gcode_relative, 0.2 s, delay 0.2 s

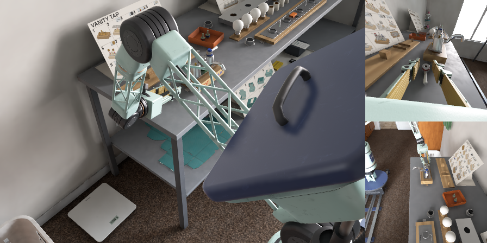R 867 -365 845, 16 -94 -31, -99 -17 0, 46. Base. Camera -39 521 1842, 50 -52 -69, -75 -66 -5

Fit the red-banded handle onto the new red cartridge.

G91 G1 X0.1 Y-0.3 Z-4.9
